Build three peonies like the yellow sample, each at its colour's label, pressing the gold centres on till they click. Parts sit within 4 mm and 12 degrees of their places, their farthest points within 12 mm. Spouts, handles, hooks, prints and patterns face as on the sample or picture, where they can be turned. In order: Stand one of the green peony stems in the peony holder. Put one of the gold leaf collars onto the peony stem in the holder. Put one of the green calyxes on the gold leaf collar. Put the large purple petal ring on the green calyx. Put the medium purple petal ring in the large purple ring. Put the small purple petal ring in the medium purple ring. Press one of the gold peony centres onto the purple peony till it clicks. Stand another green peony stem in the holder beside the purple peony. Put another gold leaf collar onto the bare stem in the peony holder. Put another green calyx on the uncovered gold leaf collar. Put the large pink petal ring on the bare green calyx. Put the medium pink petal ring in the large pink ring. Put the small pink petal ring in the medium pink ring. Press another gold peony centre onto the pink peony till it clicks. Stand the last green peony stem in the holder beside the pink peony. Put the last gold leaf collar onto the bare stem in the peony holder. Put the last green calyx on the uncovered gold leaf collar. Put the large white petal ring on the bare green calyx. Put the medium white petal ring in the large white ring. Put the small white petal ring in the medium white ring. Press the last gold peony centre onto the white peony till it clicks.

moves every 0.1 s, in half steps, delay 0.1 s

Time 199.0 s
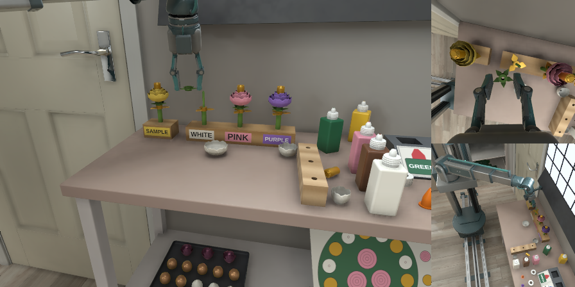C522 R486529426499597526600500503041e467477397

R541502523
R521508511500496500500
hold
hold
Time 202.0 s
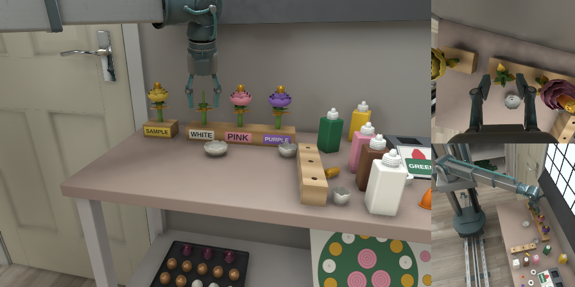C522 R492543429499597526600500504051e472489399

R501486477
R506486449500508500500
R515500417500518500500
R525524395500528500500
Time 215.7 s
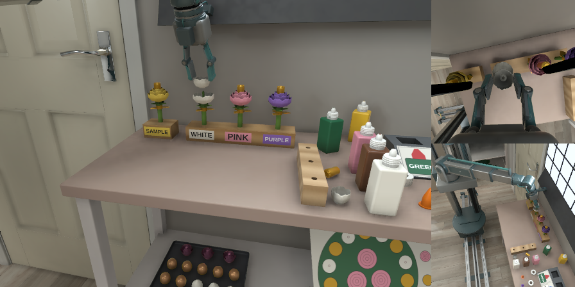C522 R491526429514594531592500460042e463475396

hold
hold
hold
R500500500500502500500
hold
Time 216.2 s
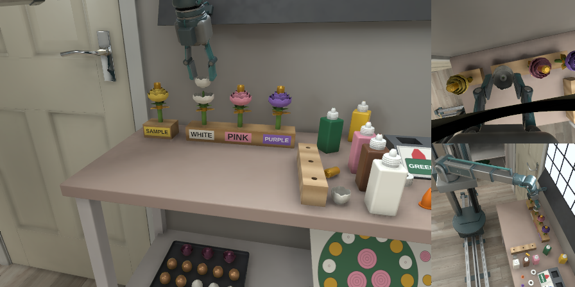C522 R492526430514594531592500460042e464475397

hold
hold
R500508500
R499516498
R499526498
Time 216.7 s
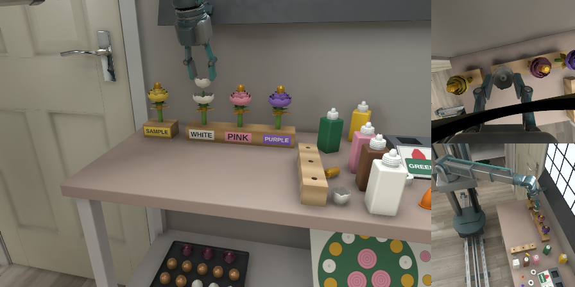C522 R491526430514594531591500459042e463476397

R499534498
R500538500
R500538500
R500528500
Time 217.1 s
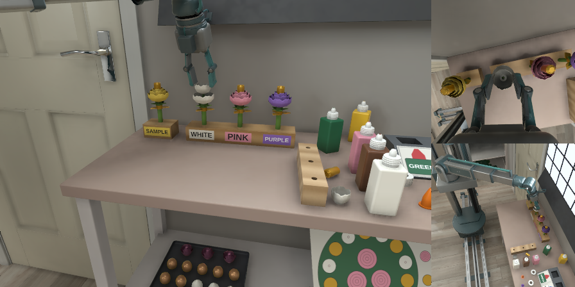C522 R491531429514594531591500460042e463481397

R500518500
hold
hold
hold
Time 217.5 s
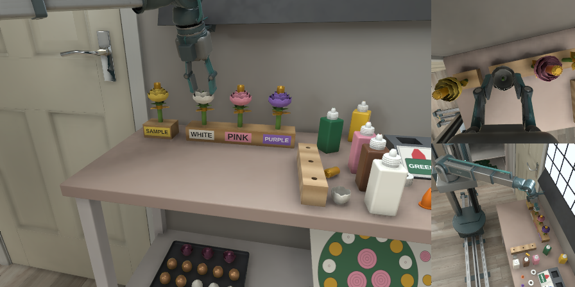C522 R491534429514594531591500460042e463483397

hold
R500500500500500500510
hold
hold
hold
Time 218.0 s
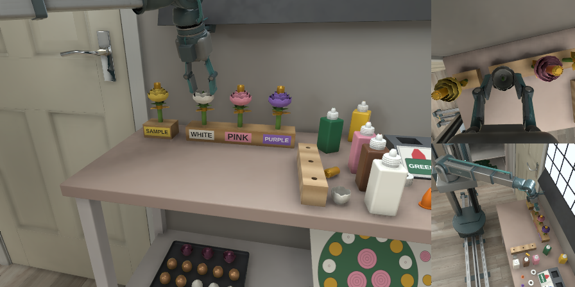C522 R491534429514594531591500460051e463483397

R499498498
R494490487
R493482471500502500500
R505480439500512500500
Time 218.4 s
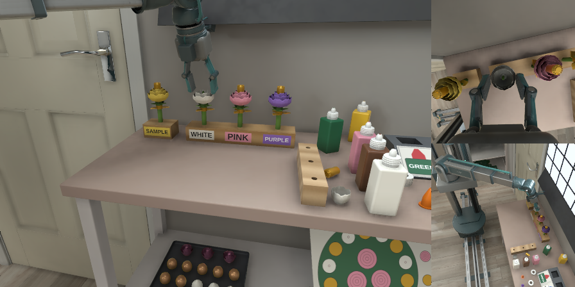C522 R491533428514594531591500459052e463482395

R527484412500524500500
R552496396500536500500
R571510393500544500500
R581522395500548500500
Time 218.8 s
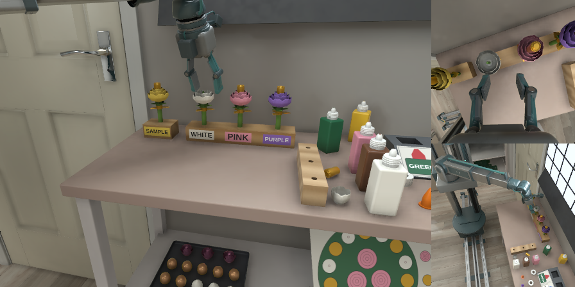C522 R497532414519594529584500445052e465481384

R585526396500550500488
R587528397500550500500
R589528398500550500500
R587530399500550500500
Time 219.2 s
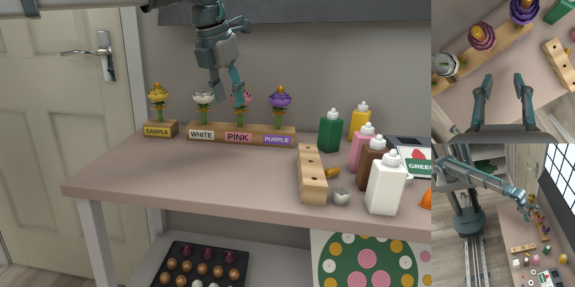C522 R510536397525594523566500425040e474484373

R587530399500550500500
R587530399499550498500
R587528399499550498500
R587528399499550498500
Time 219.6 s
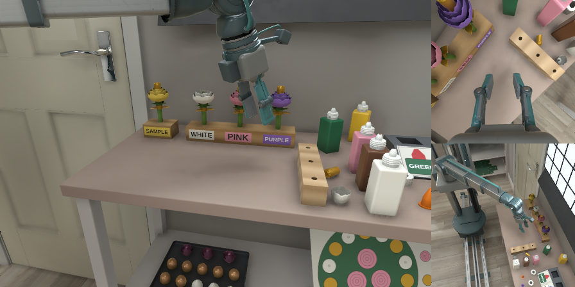C522 R524541382531594515544500410040e483488364

R586528398500550500500
R586530398498548501500
R586528398500548500500
R584528402500548500500
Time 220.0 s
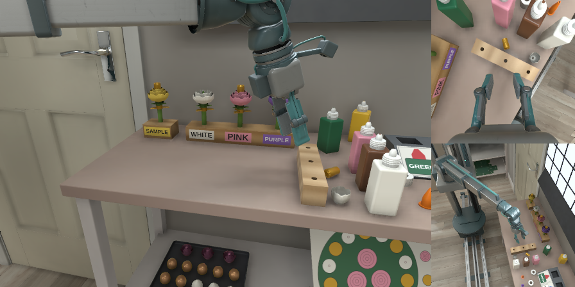C522 R538545366533594507519500402040e495492354

R577526409499546498500
R564522425499538498500
R549516444499528498500
R532510464500518500500
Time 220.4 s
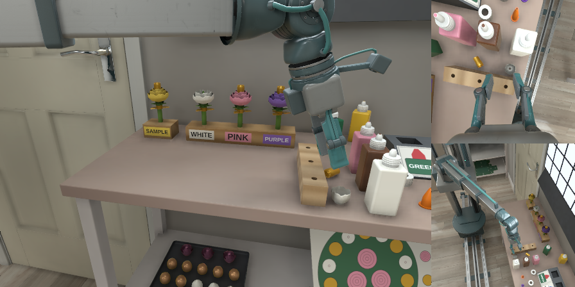C522 R549549353534594499497500400040e505495347

R518506479
hold
hold
hold
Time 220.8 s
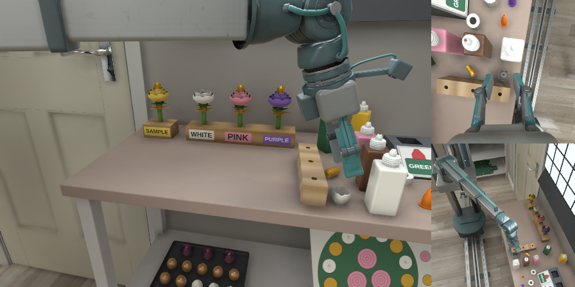C522 R551550350534594498492500400040e507496346

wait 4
R500518500
R500536500
R500556500
R500562500
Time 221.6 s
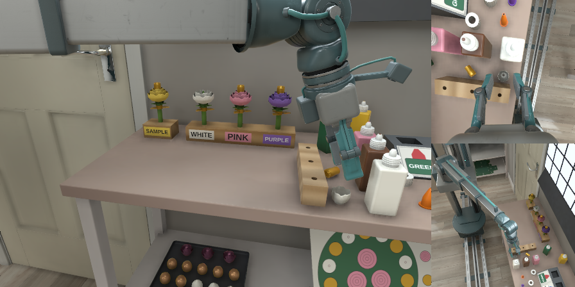C522 R551552351534594498492500400040e507498346

R500552500
R500532500
R500516500
hold
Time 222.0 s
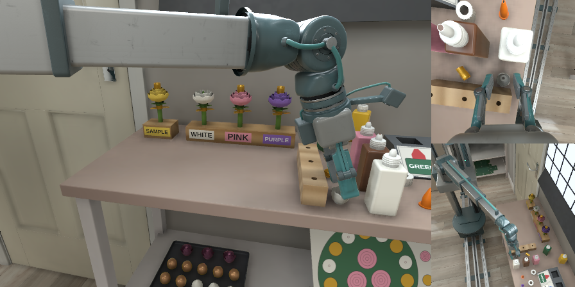C522 R551560351534594498492500400040e507505346

hold
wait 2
R500500500500502500483
hold
hold
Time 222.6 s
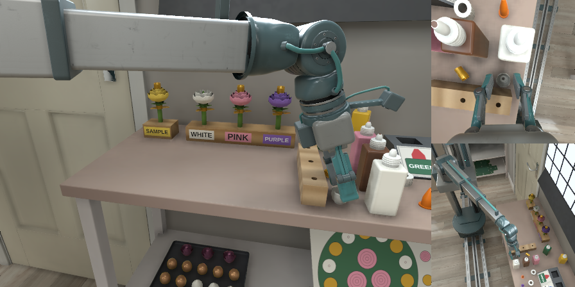C522 R551561350534594498492500400040e507506346

hold
hold
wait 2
R500500500500500500490
hold
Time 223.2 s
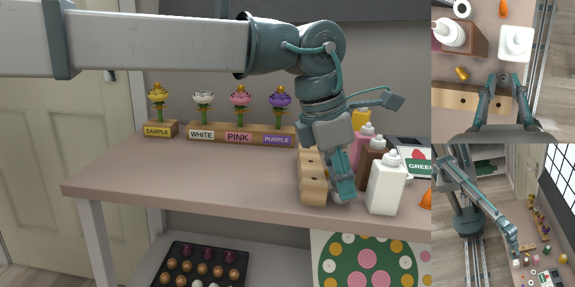C522 R551561350534594497492500400029e507506346

hold
hold
hold
R500482500
R498460501500498500500
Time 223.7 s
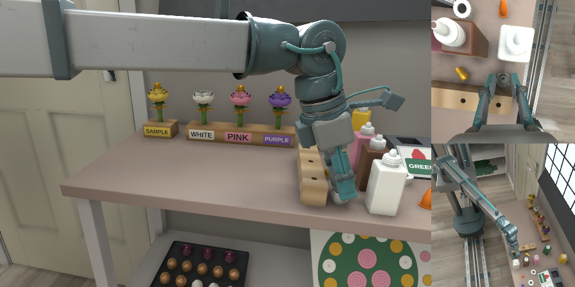C522 R551561350534594497492500400029e507505346

R491424511500494500500
R478400527500488500500
R461390553500480500500
R444398576498472501500
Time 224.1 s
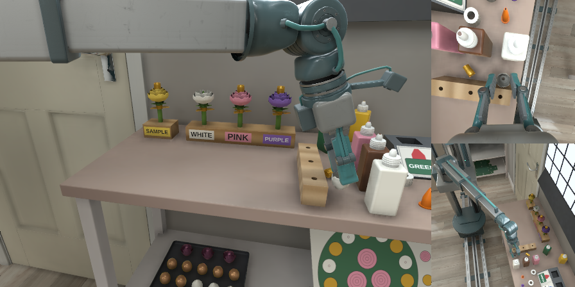C522 R550552352534594498494500400029e506498347

R432410592500464500500
R424422601500460500500
R419432608500458500500
R416438614500456500500
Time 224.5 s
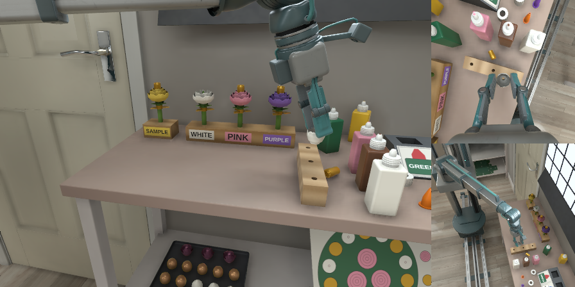C522 R539535367534594505514500401029e495482358

R413448616500454500500
R412454618500454500500
R410464619501452502500
R410470619501452502500
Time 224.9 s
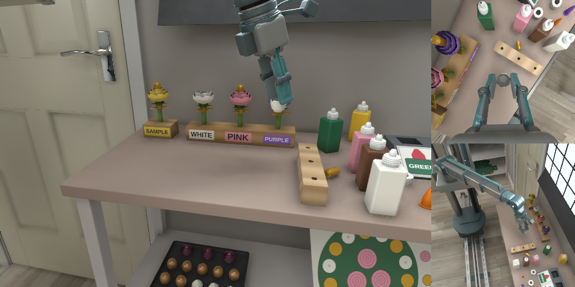C522 R525527385532594512538499407029e483475369

R410478622501452502500
R408486623500452500500
R408494623500452500500
R409502620500452500500
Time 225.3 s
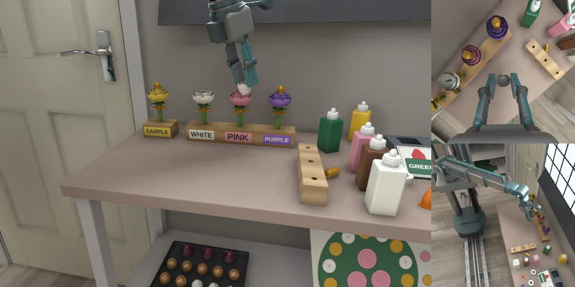C522 R511523404527594520560500420029e473473382

R412508618501454502500
R416512611501456502500
R430514593501464502500
R447512570500472500500
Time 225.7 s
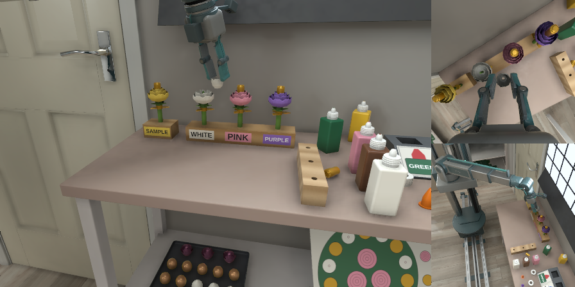C522 R498524422521594526578500437029e464474394

R466508543500482500500
R480504526
hold
R495500504501498502500
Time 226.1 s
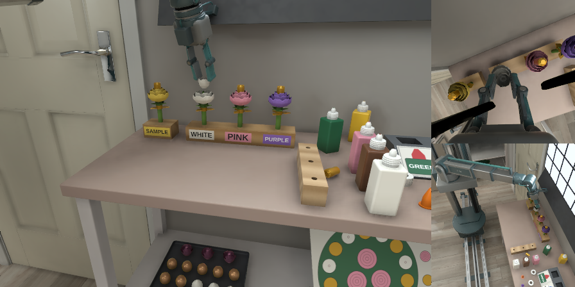C522 R492526429519594528584500446029e461475399

hold
R500500500
hold
hold
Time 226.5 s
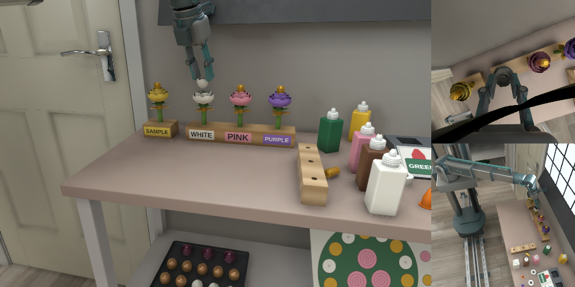C522 R492526430518594529584500446029e461475399

hold
R500508500
R500518500
R500530500
R500536500
R500532500
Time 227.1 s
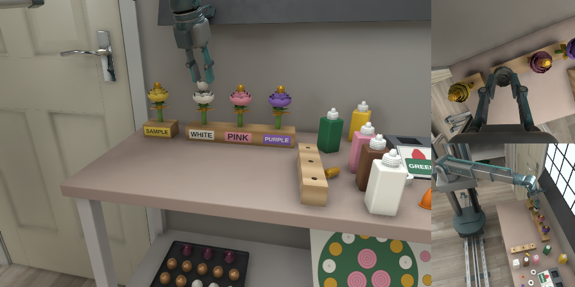C522 R492529430518594529584500446029e461478399

R500524500
hold
hold
hold
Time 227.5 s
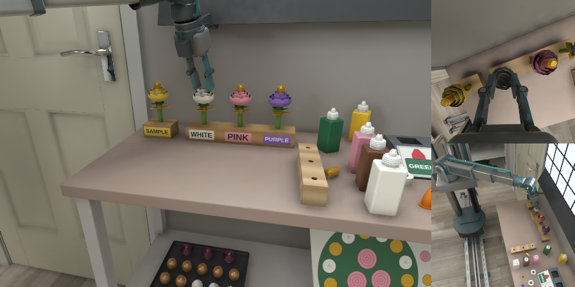C522 R492532430518594529584500446029e461481399

hold
R500500500499500498510
hold
hold
hold
